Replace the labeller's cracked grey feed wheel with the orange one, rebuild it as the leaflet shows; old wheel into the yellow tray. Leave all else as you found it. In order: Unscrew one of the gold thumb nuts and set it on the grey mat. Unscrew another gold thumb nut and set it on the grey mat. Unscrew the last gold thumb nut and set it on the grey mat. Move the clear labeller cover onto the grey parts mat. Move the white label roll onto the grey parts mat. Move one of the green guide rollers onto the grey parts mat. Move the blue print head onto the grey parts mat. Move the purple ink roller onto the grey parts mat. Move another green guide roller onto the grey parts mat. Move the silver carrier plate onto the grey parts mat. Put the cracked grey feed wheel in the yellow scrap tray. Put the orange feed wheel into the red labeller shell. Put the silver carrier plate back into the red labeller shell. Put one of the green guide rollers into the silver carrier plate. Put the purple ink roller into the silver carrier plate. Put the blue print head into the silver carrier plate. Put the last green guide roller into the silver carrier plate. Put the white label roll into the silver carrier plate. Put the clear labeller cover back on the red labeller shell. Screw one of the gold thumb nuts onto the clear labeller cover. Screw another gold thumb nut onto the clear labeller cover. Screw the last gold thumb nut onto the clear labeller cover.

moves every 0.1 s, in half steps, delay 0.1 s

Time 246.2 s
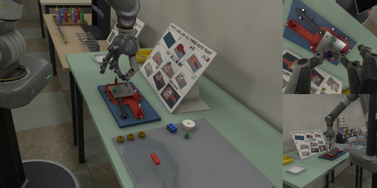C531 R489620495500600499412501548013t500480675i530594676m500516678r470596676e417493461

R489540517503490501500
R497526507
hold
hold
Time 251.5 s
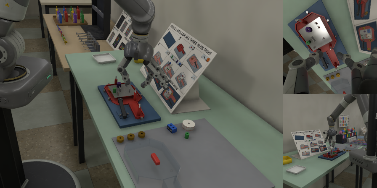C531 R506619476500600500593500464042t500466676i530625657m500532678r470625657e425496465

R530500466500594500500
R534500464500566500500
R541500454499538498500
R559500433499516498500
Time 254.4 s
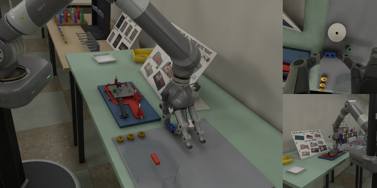C531 R541639436500600500553500415033t500471676i530625657m500527678r470625657e458520454

Rt500503499i500499501m500494498r500499501
Rt500506498i500495504m500489496r500493506
Rt500509497i500493506m500485494
R500488500i500493506m500486495r500493506
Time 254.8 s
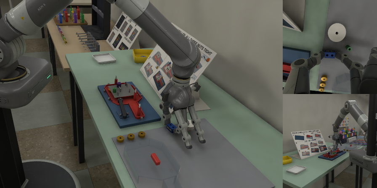C531 R541639437500600500553500415029t500472676i530621660m500525678r470620661e458520454

R500468500t500510497i500492506m500486495r500492506
R499444498i500492506m500486496r500492506
R499428498i500492506r500492506
R495426508i500492505r500492505
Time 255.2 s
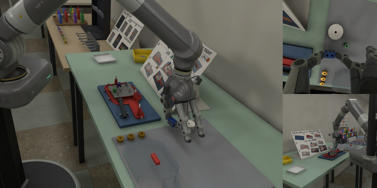C531 R541628436500600499552499415029t500472675i530612667m500525678r470612667e454515455

R485438522i500492505r500492505
R471458540501500502500
R459480558i500494503r500493504
R447494576
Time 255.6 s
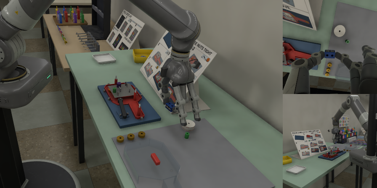C531 R535619445500600500552500415029t500472675i530604672m500525678r470604672e446509458

R436500592i500495503r500495502
R430500598i500495502r500497501
R433500594r500497501
R443500578500486500500r500496502
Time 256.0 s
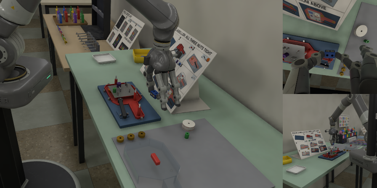C531 R520619466501600500552500415029t500472675i530597675m500525678r470598675e434501466

R459500558500462500500i500497501
R467500545501436502500
R470500541501410502500
R470500541499396503500
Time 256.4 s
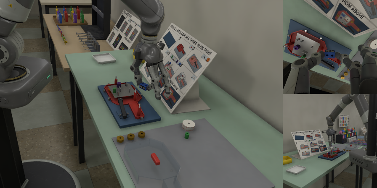C531 R512619477501600500586499449029t500472675i530595676m500525678r470595676e428498466

R470498541498392501500
R470500541500392500500
R470500541501392502500
R471498540501392502500
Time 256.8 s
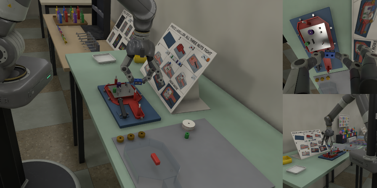C531 R505619487501600500595500530029t500472675i530595676m500525678r470595677e425496465

R471500540501392502500
R472500537500392500500
R478500531500392500500
R481500529500392500500
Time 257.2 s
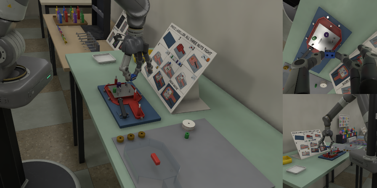C531 R500619495501600500540500592029t500472675i530595676m500525678r470595677e423495464

R483504525500392500500
R484510523501404502500
R486516519501428502500
R492524513500456500500
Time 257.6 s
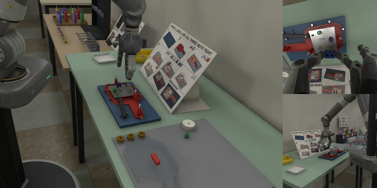C531 R496621500500600500470499595029t500472675i530595676m500525678r470595677e424496463

R494532509500482500500
R494528506500496500500
R498514501
hold
